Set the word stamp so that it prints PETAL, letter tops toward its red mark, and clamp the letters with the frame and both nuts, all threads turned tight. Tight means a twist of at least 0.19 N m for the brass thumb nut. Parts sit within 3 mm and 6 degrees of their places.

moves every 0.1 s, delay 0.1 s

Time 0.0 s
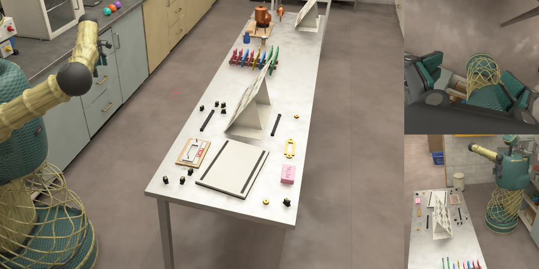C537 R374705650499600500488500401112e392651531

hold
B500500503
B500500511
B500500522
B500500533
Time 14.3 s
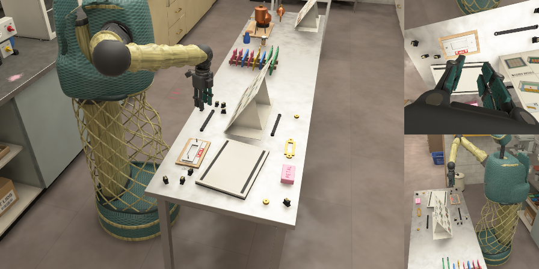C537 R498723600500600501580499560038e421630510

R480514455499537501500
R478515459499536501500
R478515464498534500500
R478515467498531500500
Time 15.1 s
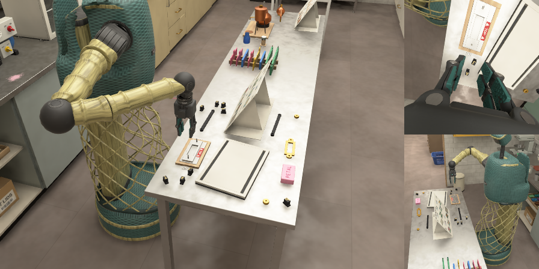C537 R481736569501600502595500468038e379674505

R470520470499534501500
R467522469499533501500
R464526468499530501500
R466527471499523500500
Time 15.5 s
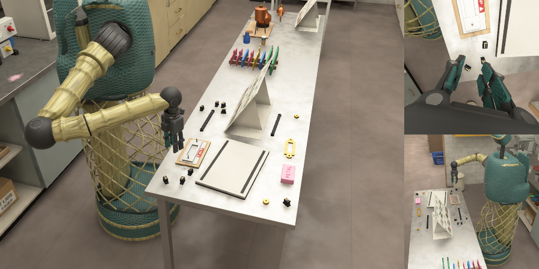C537 R466746554500600501563501422038e349703519

R471526477499512500500
R479521484498504501500
R489515490
R496508495499500501500
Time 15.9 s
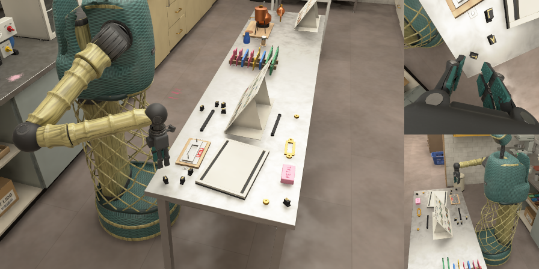C537 R455757546500600500549500413038e336710528

R498503498
R499500500
hold
hold
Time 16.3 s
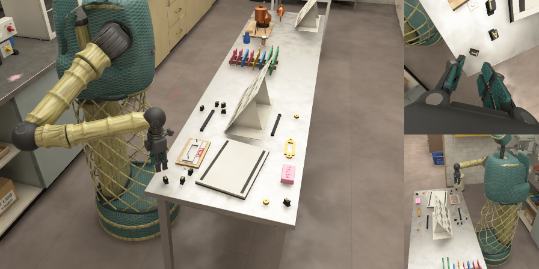C537 R454759545500600500549500413038e335710528

hold
R501500501
hold
hold
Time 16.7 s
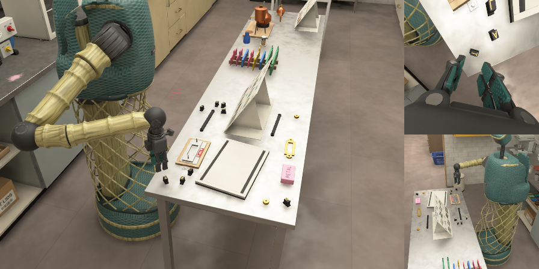C537 R454759545500600500549500413038e336710528

R500499500
R499499500
R499501500
R500505500
R501511500
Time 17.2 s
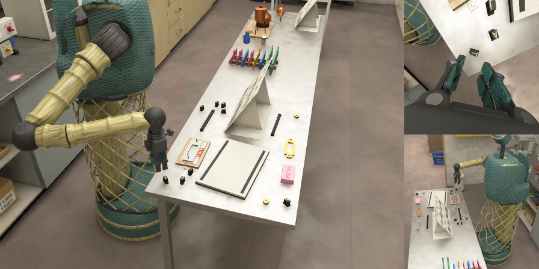C537 R454759545500600500549500413038e335710528

R501518501
R501524501
R501528500500499499500
R501528500
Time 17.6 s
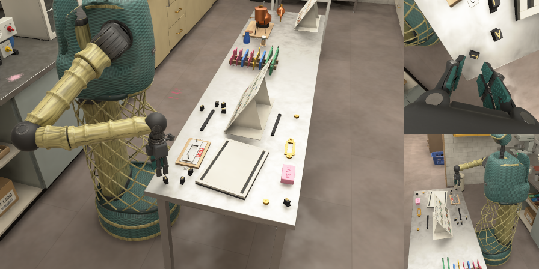C537 R454767545500600500549500413038e336710528

R500526500
R500520500
R500513501
R500506501500500500474
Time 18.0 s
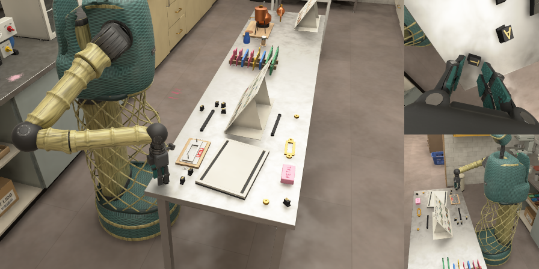C537 R455779544500600500550500413038e336711528

hold
R500498500
hold
R500499501
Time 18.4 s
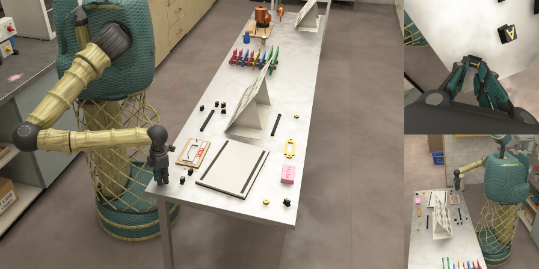C537 R455779544500600500550500413021e336711528

hold
hold
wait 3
R500495501
R500488501
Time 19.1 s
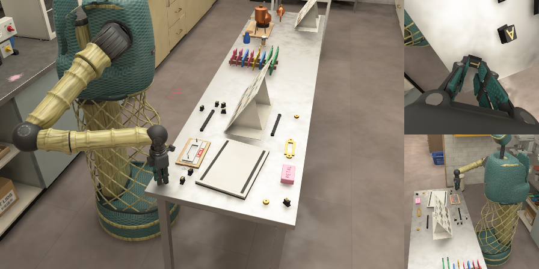C537 R455779544500600500550500413021e336711528

R501477501
R503469505500498500500e503498497
R512467517499490500500e517491487
R521470531500482501500e533482475
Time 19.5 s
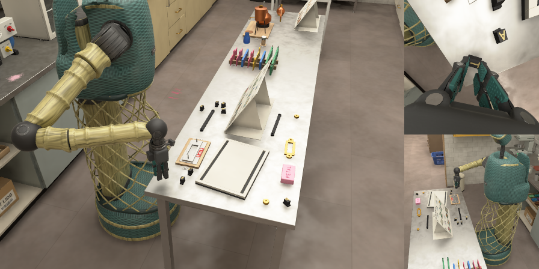C537 R456768546501600500552500415021e338709526

R526481538500479501500e545471468
R528491539500479500500e551467468
R523496535501482500500
R517498525501487500500
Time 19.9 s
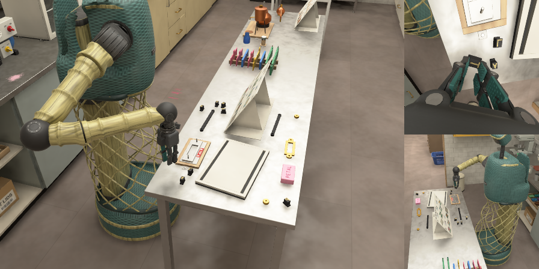C537 R465762560500600499573499432021e354698515

R513499519501490499500
R512499519501491499500
R513500520501491500500e536466486
R513500518501491500500e542455488
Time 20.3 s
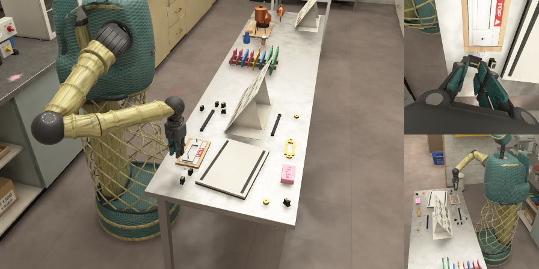C537 R471761570500600499584499446021e371684507

R512499516501492500500
R510500515501492500500
R510500515500492499500e542457499
R510501516500492500500e537471500
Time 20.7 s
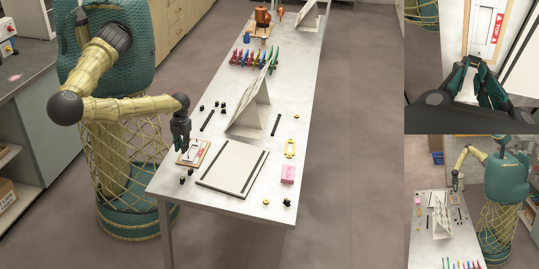C537 R477761577500600499591500458021e396656503

R510501516501493500500e535481503
R511501516501493500500e534484504
R514502520501494500500
R517505526501495499500
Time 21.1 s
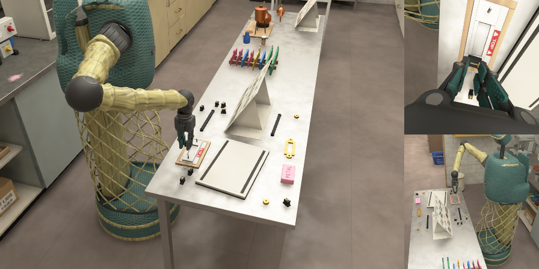C537 R481762584500600500595500468021e414646505

R513508521e542489510
R506509510500499500500e517504502
R500506502
hold
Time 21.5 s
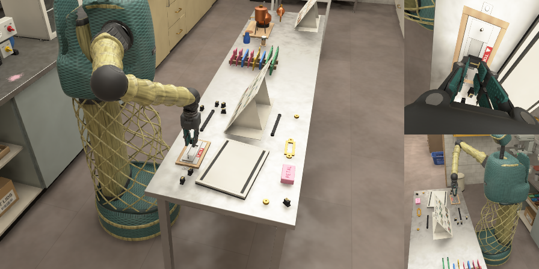C537 R485765591499600500596500471021e426645508

R501500501
hold
hold
R499500499
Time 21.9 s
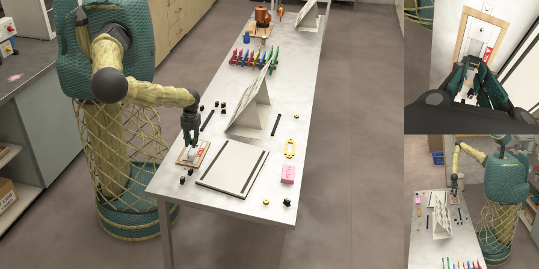C537 R486766591500600500596500471021e427645508

R499500499
hold
hold
hold
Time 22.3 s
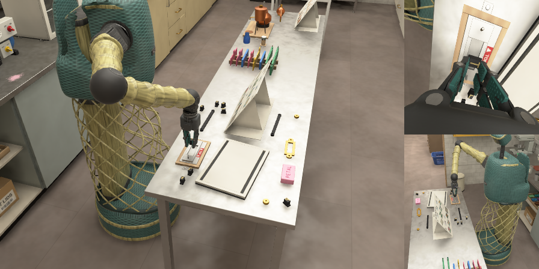C537 R485766591500600500596500471021e426645508

hold
R500502500
R499504500
R499505501
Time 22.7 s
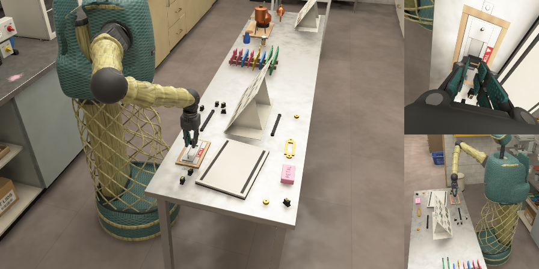C537 R485766591500600500596500471021e427645508

R499505501
R499505500
R499505500
R499505501
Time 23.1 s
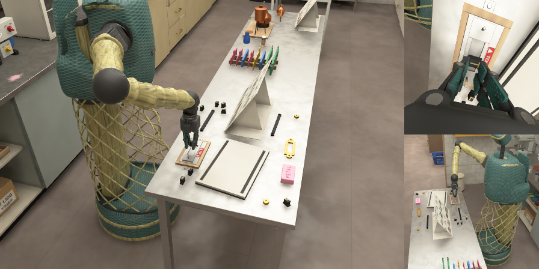C537 R485768591500600500596500471021e428646508

R500505501
R500505501
R500505500
R500505500
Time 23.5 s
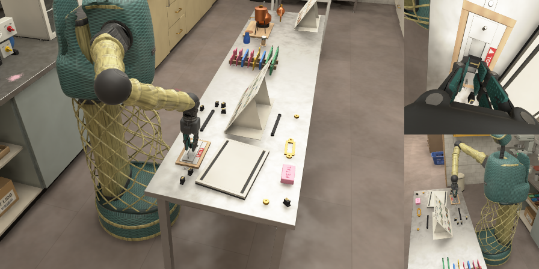C537 R485771591500600500596500471021e429646508

R500505501
R500505501
R500505500
R500505500
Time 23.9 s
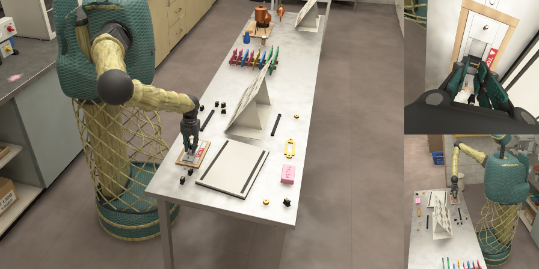C537 R485774591500600500596500471021e431647509

R500504501
R500504501
R500503501
R500502500
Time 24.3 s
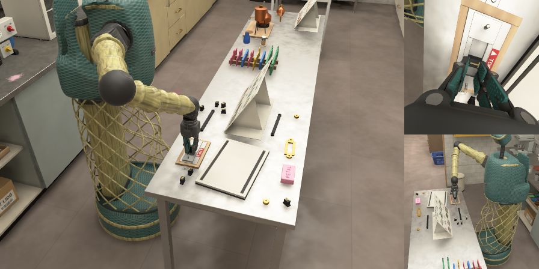C537 R485776591500600500596500471021e432648509

R500501500
hold
hold
R499501501500500500517
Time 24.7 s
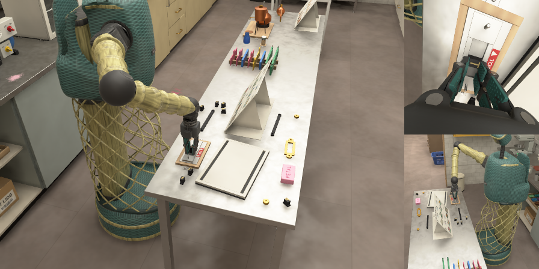C537 R485776591500600500596500471021e433648509

hold
hold
hold
R501498500
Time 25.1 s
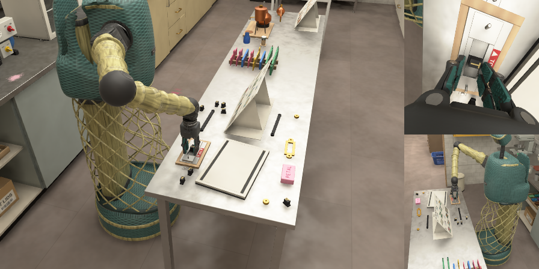C537 R485776591500600500596500471038e433648509

R500493500
R501487502
R505478508500499500500
R512472516500496500500
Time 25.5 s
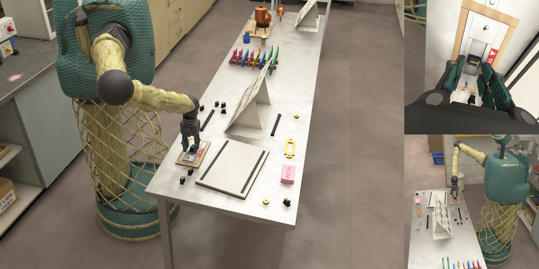C537 R485772592500600500596500472038e431647509

R519471531500488500500
R523472545500480500500
R522477554500476500500
R517481559500474500500
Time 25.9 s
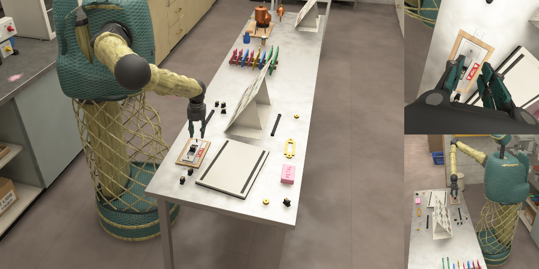C537 R495759610500600500600500498038e453634519

R511487561500474500500e565482543
R508491564500474500500e564488547
R504496565501474500500
R502499565501473500500
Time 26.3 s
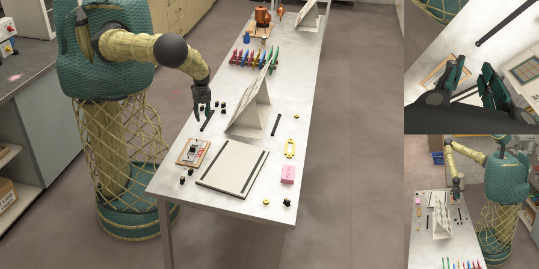C537 R498755637500600499593500537038e481627541

R499502565501473500500
R496505565501474500500
R494508564501474500500
R493510563501474500500e542511564
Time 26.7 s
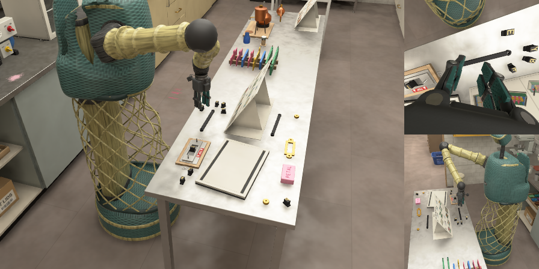C537 R497756661500600499574500567038e499626562

R492514560501475500500e537516563
R492518556501477500500e531519561
R494522545501485500500
R495522532501493500500
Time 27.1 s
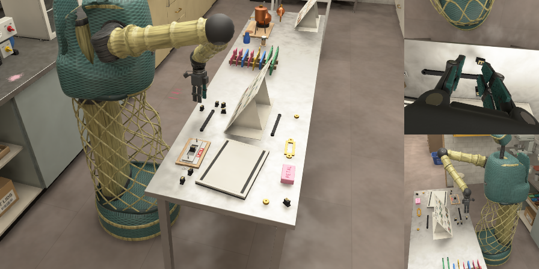C537 R493763686500600499546501589038e516632591

R497518517501497500500
R499514507
R500507502
hold
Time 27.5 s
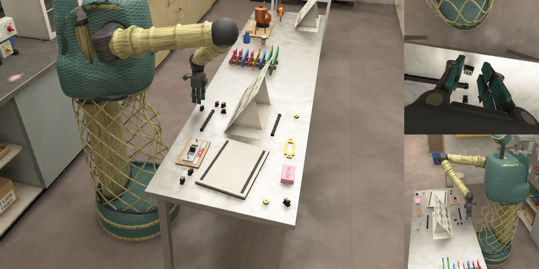C537 R492770693500600500543500590038e521640602

hold
R500500499
hold
hold
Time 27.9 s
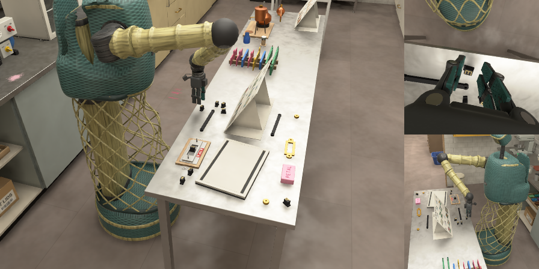C537 R492770693500600500543500590038e521640602

hold
R500504499
R500509498
R501516498500501499500
R501521499
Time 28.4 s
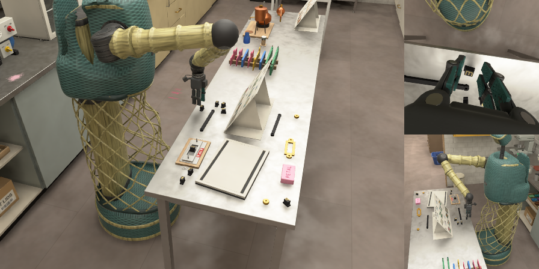C537 R492772693500600500543500590038e522641602

R500519500
R500512500500500500474
hold
hold
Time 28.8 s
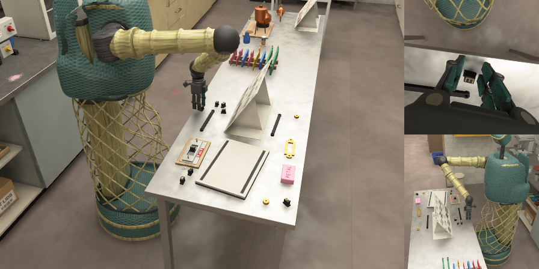C537 R493780692500600500544500590038e523648603

hold
R500499501
hold
hold
hold
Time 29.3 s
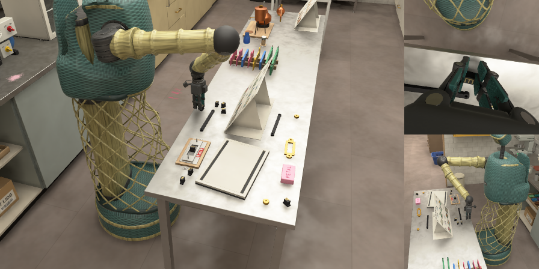C537 R492780692500600500543500590021e523648603

hold
R500494500
R500487499
R499476496
R499467489499498500500
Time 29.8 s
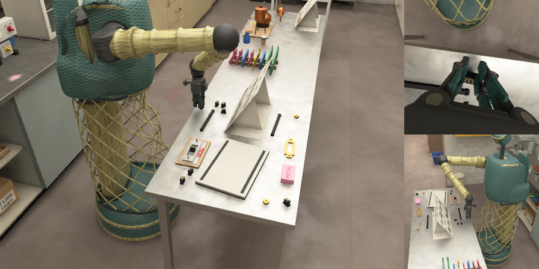C537 R492774692501600500543499590021e522643601

R501462474499489500500
R502461460499480501500
R506464451500474501500
R512470446499471501500
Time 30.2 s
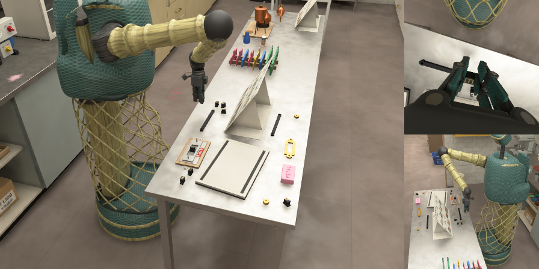C537 R494758676501600500518499598021e511623585

R518480444499470500500
R520490442499470500500e461481448
R516499438498470501500e462490449
R509505436498470500500
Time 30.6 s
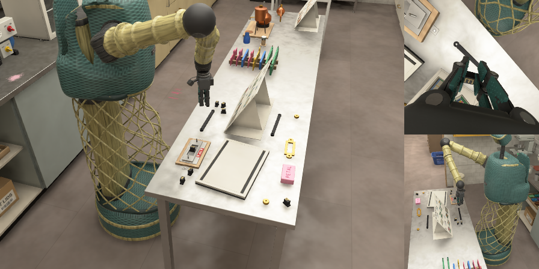C537 R501752654500600501478499598021e498615567

R499508437499470500500
R491508437499470500500
R485509438498470500500
R481509439498469500500
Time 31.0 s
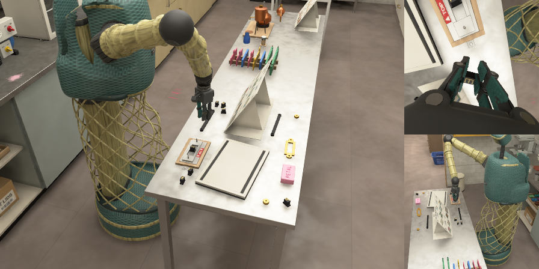C537 R500755627500600501438500578021e479613546

R478510440498470500500
R476511440498471501500e451498469
R475513442498474501500e453499473
R476517446499478501500
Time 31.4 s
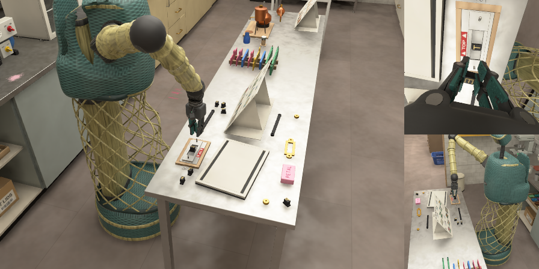C537 R489761598501600501408500540021e452612528

R482523461499487501500
R489527477
R496523489
R498515497499500500500
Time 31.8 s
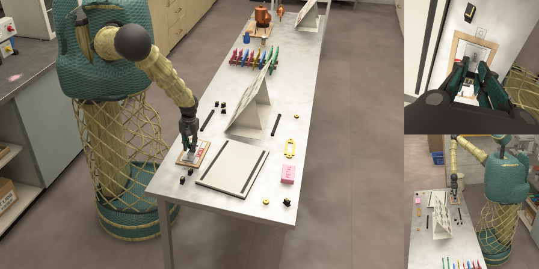C537 R484770586500600500404500529021e447616523

R499507500
hold
hold
hold
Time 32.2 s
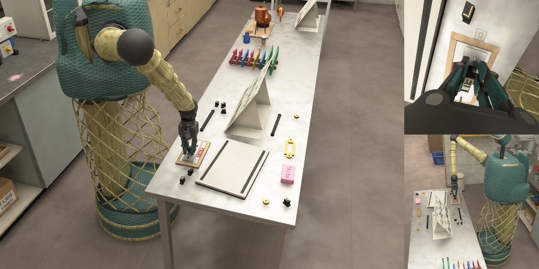C537 R483773586500600500404500529021e448619522

R501500501
hold
hold
hold
R499500501
